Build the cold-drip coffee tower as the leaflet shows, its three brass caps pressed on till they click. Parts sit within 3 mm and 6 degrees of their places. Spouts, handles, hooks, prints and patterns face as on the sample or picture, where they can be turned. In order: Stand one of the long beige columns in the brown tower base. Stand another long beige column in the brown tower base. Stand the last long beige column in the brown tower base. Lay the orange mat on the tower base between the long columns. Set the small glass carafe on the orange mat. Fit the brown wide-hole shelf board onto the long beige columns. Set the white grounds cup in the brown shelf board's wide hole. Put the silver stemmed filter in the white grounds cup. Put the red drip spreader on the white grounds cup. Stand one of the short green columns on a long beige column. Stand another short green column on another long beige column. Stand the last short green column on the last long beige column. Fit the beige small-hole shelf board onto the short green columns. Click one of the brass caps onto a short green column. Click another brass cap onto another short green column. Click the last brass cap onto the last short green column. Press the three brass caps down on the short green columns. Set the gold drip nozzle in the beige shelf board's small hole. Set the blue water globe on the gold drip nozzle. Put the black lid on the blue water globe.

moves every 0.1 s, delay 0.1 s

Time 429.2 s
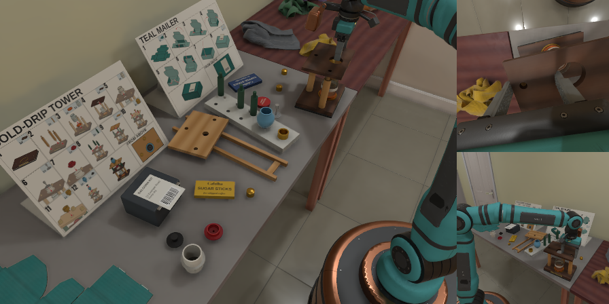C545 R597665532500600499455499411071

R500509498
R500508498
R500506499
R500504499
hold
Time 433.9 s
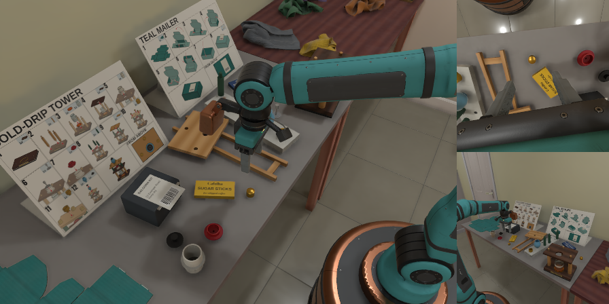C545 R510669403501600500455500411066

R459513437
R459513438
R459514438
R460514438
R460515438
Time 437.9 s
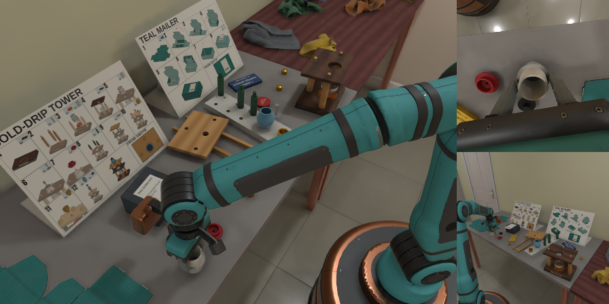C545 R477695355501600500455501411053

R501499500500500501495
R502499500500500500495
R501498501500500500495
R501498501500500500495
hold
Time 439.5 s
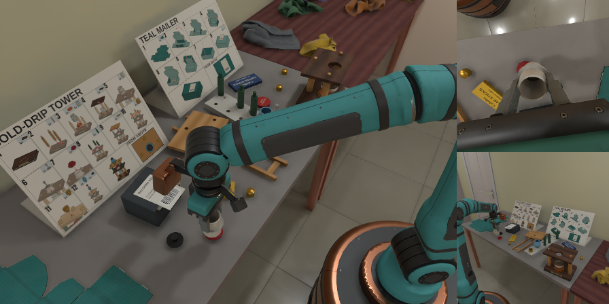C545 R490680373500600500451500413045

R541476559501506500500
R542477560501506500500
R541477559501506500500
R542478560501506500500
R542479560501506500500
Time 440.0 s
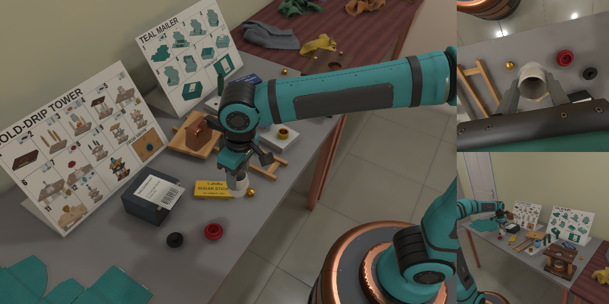C545 R507670399500600499443499418045

R542480560501506500500
R542480560501506499500
R542480560501506499500
R541481560500507499500
R542481560500507500500
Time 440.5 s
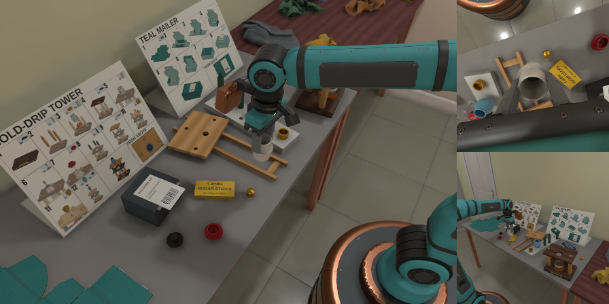C545 R522663420500600500437500422045

R542481560501507500500
R542481561501506500500
R541481561501506499500
R541480561501506499500
R542481560501506499500
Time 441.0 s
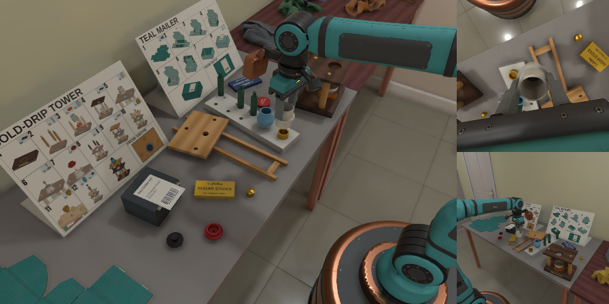C545 R539656444500600499430499428045

R542481560501506500500
R542481560501506500500
R542482561501506499500
R542483561501506499500
R542485562501506499500
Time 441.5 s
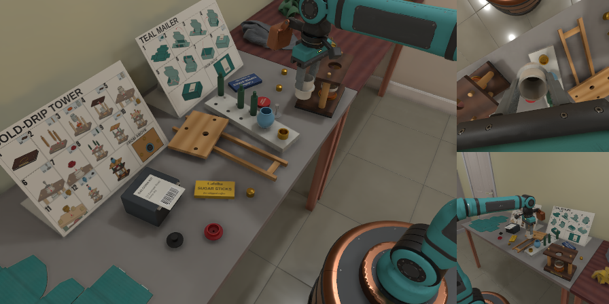C545 R556649468500600500425499434045

R542488562500506499500
R543491562500506499500
R542495562501506500500
R543500562501506500500
R542504561501506500500
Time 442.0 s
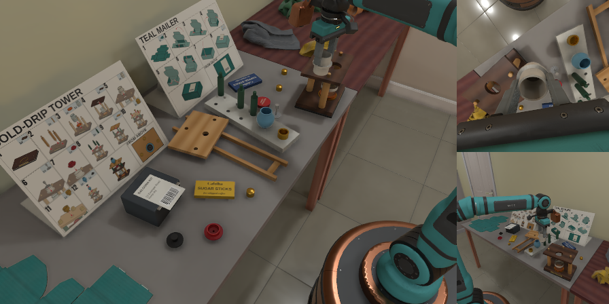C545 R572645492500600499419499441045

R542509561
R539513557501503499500
R534518549
R526519537
R516519522500501499500
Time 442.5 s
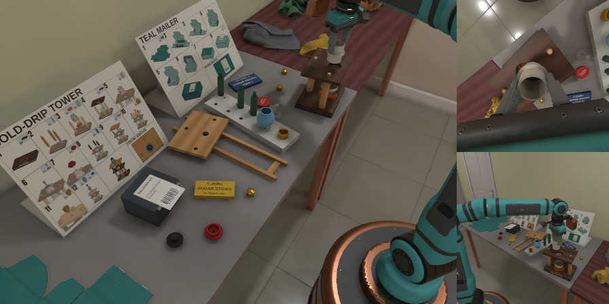C545 R589651516500600500416500445045

R508514511
R503508503
hold
hold
hold
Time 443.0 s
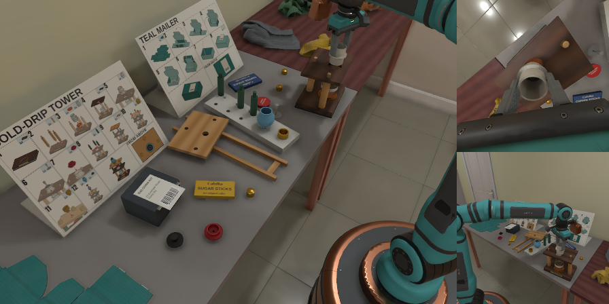C545 R591655519500600500416500446045

hold
hold
hold
R499498497
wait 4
R500500498501500501500
R500501496
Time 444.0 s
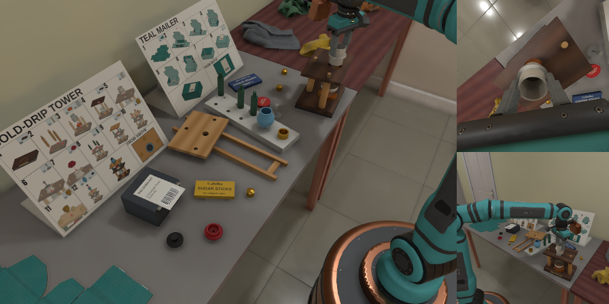C545 R591655519500600500416500446045

R499502494
R499503495
R499505496
R500505498
R500506498
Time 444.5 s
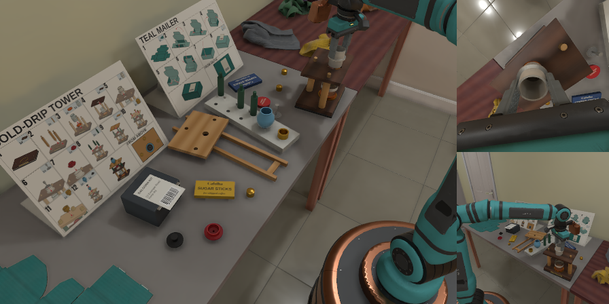C545 R590657518500600500416500446045

R501505499
R501505499
R500505499
R500505499
R500505499
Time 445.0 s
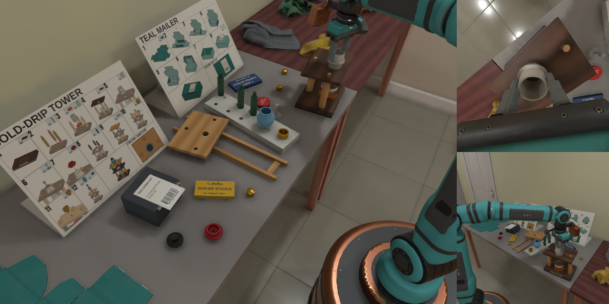C545 R590659518500600500416500446045

R501505500
R501506500
R501506500
R501506500
R500505500501500500500
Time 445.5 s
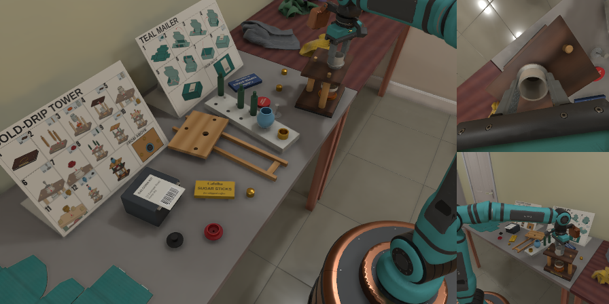C545 R590662518500600500416500446045

R500505500
R500505500
hold
hold
R501500499
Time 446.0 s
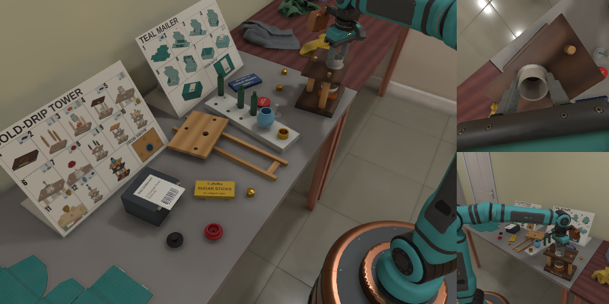C545 R591664518500600501416500446045

hold
hold
R500498499
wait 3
R500499499500500500515
hold
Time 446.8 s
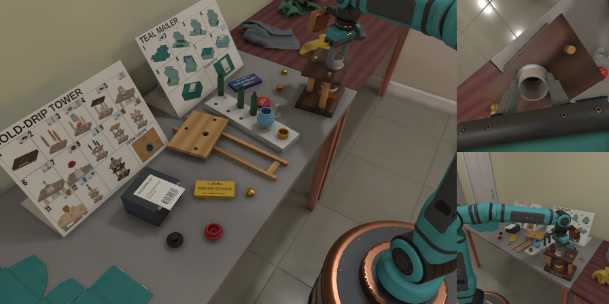C545 R591664519500600501416500446045

hold
hold
R500497498
R500493498
R500486498
R499477498
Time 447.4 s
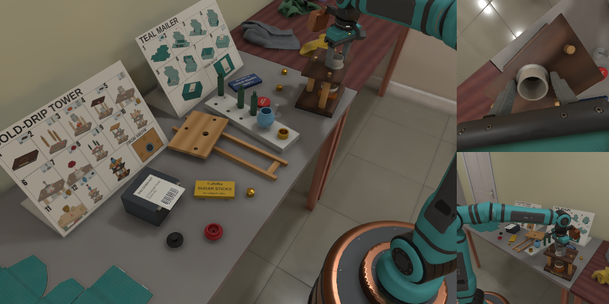C545 R590664519500600500416500446060

R496469497
R486465492
R473464487500500500495
R458468479
R446474474500500500495
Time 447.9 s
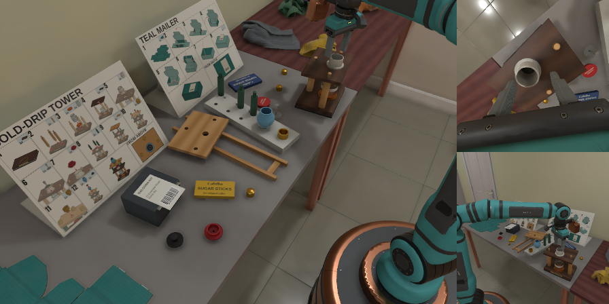C545 R587653517500600501416500446057

R439485471500500500495
R437497470500500500495
R439514471500500500495
R444529472499500501495
R451544476499500501495
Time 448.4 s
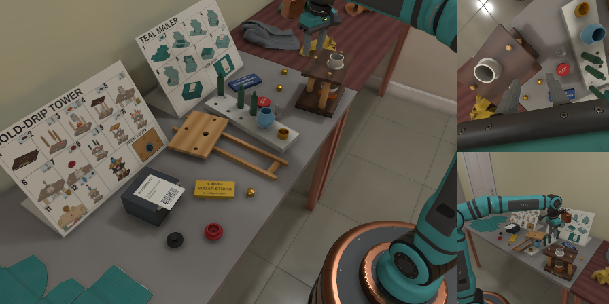C545 R564648507501600501416501446045

R457554479499500501495
R464561482500500500495
R469563485500500500495
R476561487
R483555490
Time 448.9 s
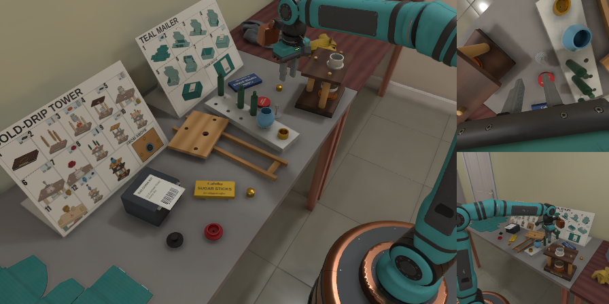C545 R546669499501600500416501446032

R490543493
R495529496
R498516498
hold
hold
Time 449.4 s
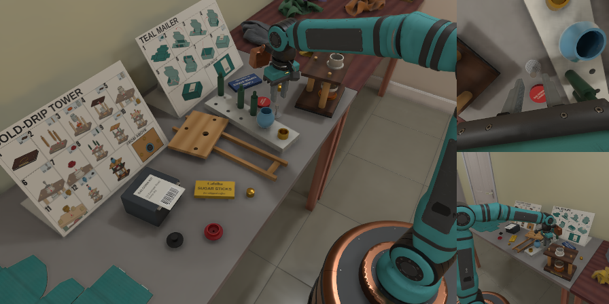C545 R541686497501600500416500446032

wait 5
R501499500
hold
hold
hold
hold
R500502499
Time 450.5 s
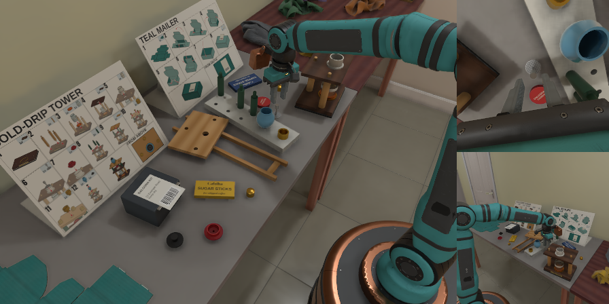C545 R541687497500600500416500446032

R500506499
R500511499
R500513499
R500512499
R500509499
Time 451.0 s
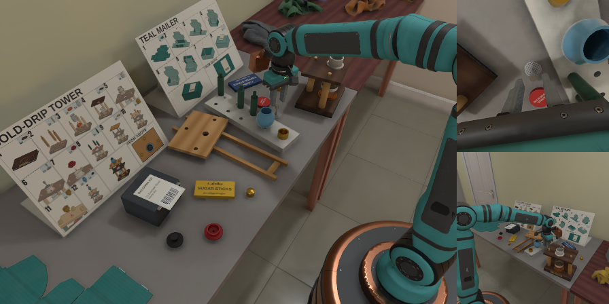C545 R541691497500600500416500446032

hold
hold
hold
R501499499500500501497
hold
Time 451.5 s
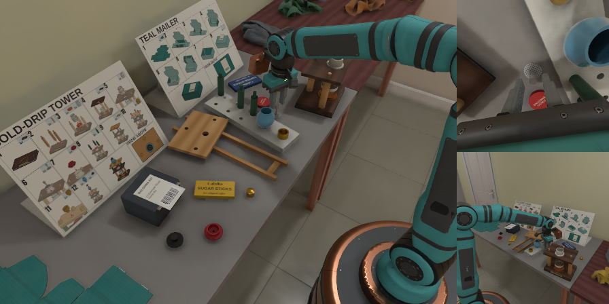C545 R541693497500600500416500446032

R501498499500500500497
R500498499500500500500
R500499499500500500497
R500499499
R500499499500500500497
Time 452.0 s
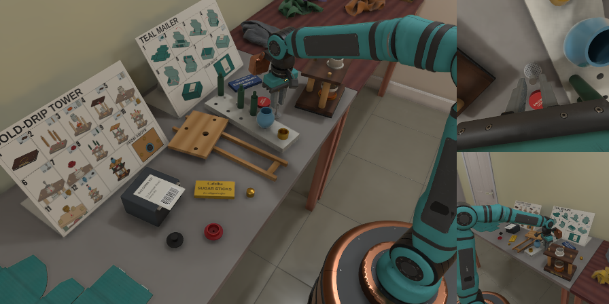C545 R541693497500600500416500446023

hold
R500499500500500500497
hold
R501498499500500500497
R501498499
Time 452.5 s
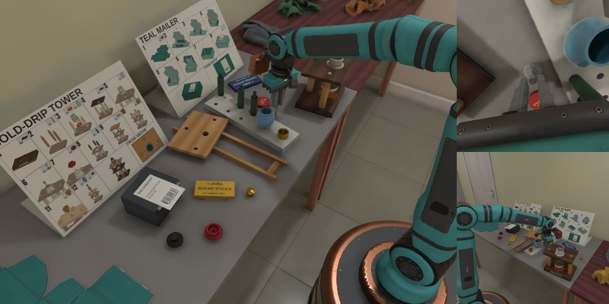C545 R541693497500600500416500446014

R501498499500500500497
hold
R500499499500500500497
hold
R500496499
R500491499
R501480500
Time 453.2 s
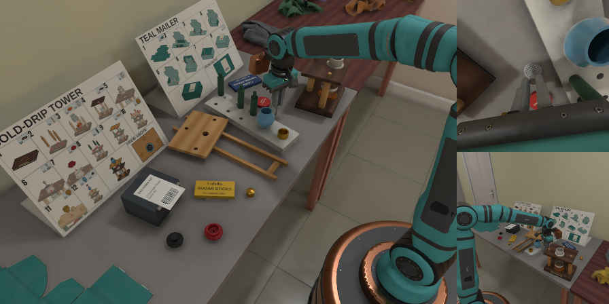C545 R541693497500600499416500446012

R503466500
R506453501500501500500
R509441503500503500500
R513435505501504500500
R518432507501504500500
